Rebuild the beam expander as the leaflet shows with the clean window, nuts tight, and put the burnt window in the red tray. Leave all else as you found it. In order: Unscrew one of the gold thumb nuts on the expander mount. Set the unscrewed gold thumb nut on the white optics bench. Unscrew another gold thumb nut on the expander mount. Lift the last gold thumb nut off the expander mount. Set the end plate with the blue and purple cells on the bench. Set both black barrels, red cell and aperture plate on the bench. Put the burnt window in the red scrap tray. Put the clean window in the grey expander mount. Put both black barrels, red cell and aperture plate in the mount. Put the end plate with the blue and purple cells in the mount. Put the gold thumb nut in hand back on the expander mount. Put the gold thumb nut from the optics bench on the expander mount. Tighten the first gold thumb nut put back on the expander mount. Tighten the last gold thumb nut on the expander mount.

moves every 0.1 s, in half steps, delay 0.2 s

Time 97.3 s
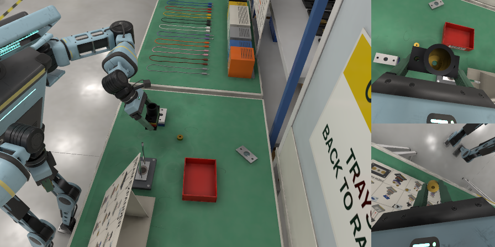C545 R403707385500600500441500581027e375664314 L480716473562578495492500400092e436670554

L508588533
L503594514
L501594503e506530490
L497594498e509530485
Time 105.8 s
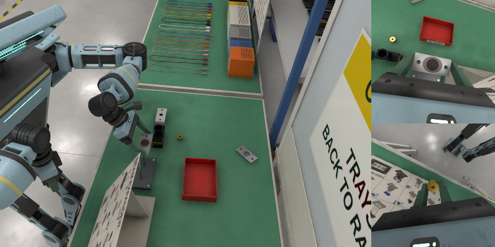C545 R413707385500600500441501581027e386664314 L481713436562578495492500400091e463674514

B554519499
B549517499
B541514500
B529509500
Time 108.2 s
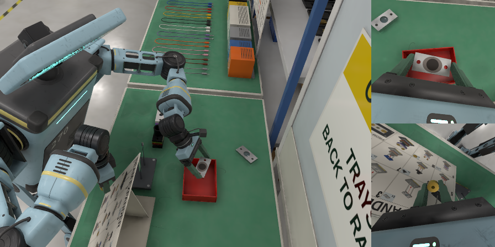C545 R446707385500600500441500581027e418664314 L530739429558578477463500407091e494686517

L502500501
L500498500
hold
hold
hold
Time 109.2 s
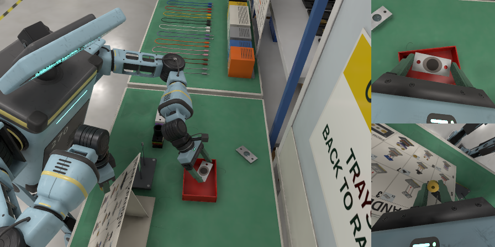C545 R446707385500600500441500581027e418664314 L530746429557578477463500407091e493690516

L500540500
L500526500
L500518500
L500510500
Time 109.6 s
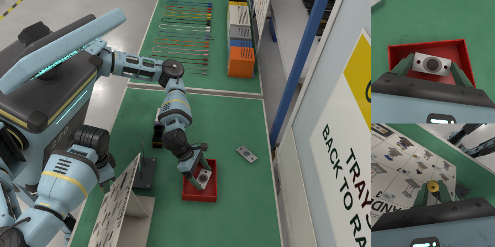C545 R446707385500600500441500581027e418664314 L531757428557578477462500407091e492695515

hold
L497506501500500500500
hold
hold
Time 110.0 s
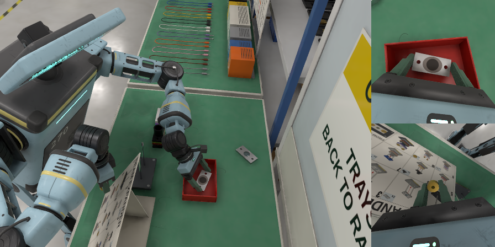C545 R446707385500600500441500581027e418664314 L531758428558578477463500407091e492695515

L500500500500500500500
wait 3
L500500500500500500510
L500502500
hold
L498502499
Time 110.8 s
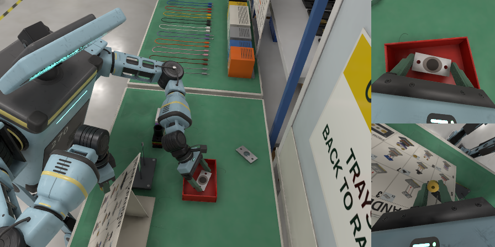C545 R446707385500600500441500581027e418664314 L531758428558578477463500407101e492695515

hold
hold
L500496500
L500480500
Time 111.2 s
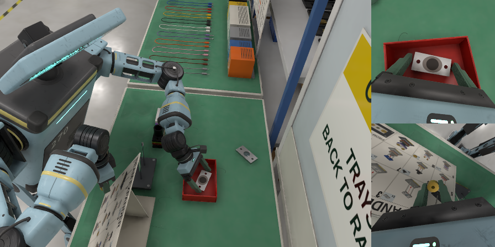C545 R446707385500600500441500581027e418664314 L531758428558578477463500407101e492695515

L502460501
L501434503
L501414503
L526430518500482500500
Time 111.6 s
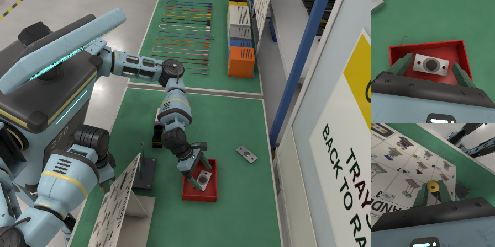C545 R446707385500600500441500581027e418664314 L531750428558578477463500407101e493691516

L557468541500458500500
L576502555502444501500
L584520562501436503500
L583530564499434502500
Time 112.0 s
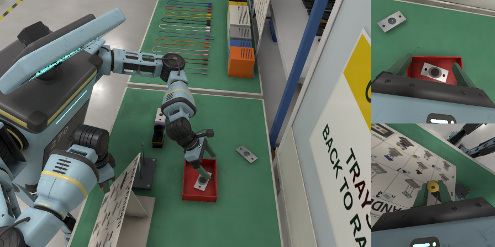C545 R446707385500600500441500581027e418664314 L541741436562578492487500401101e494687515

L582530566500434500503
L581528563500434500500
L576528560500438500500
L562524549500450500500
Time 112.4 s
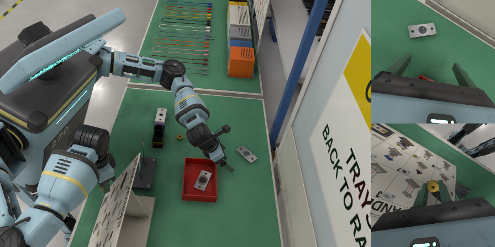C545 R446707385500600499441500581027e418664314 L558747450557579522536500407104e494690506

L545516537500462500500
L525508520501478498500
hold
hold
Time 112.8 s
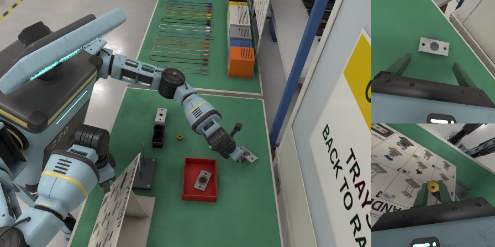C545 R446707385500600500441500581027e418664314 L568751459548579538562500422104e493692495

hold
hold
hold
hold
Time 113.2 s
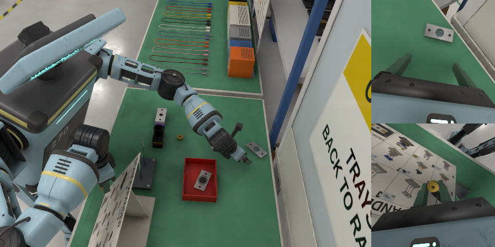C545 R446707385500600500441500581027e418664314 L568751459549579538562500422104e493692495

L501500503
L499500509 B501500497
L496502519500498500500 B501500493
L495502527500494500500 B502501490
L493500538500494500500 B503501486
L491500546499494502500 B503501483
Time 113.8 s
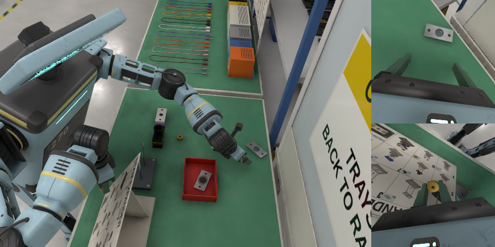C545 R445707384500600500442500582027e416664313 L568751459549579538562500421104e495692497

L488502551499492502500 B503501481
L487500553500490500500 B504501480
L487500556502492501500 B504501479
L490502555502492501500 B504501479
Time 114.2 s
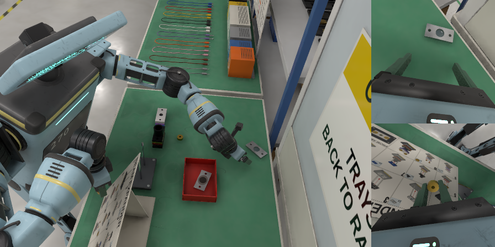C545 R443707381500600500447500585027e410664311 L568751459548579538562500422104e500692501

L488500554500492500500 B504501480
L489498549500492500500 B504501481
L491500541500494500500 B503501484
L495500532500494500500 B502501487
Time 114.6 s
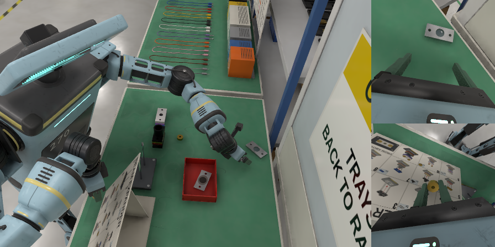C545 R441707377500600500452500588027e404664309 L568751459548579538562500421104e504691503

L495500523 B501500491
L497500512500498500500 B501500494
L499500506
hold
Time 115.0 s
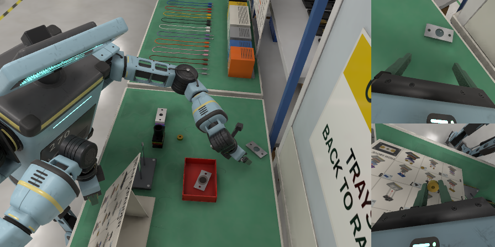C545 R439707375500600500455500589027e400664309 L568751459548579538562500421104e507691504

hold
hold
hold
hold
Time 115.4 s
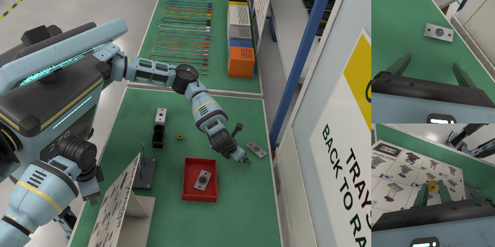C545 R439707375500600500455500590027e400664309 L568751459548579538562500421104e507691504

L517500510
L536502522
L550502530500498500500
L555504533
L555512533
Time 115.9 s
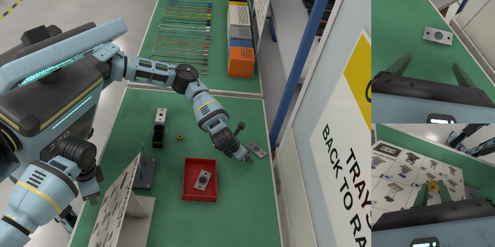C545 R439707375500600500455500590027e400664309 L573751462548579538562500422104e507691504

L552522534
L542526530
L535526528
L527520521
